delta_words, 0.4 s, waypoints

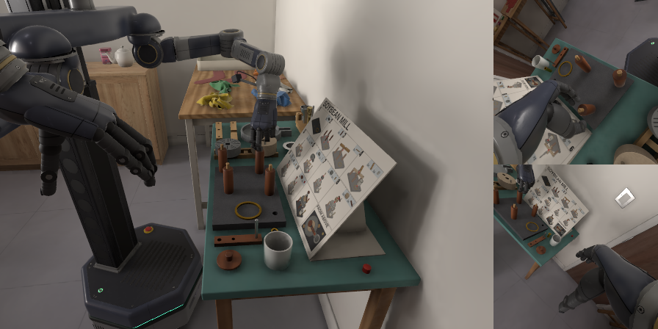R -191 207 317, 0 100 0, 94 0 34, 96, tips 15 -12 123, 21 106 124, 4 106 125, -13 107 122, -28 104 102. L 41 418 855, 7 96 26, 25 -27 93, 40, tips 16 -19 124, 24 -74 125, 6 -74 125, -10 -41 66, -22 -39 59. Base. Camera 1301, 0 51 86, 100 1 0

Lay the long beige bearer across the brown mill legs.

R right 0 tipaway 0 L down 41 open 1t501500500i500500500m499500500r500500500l500500500 B500500500
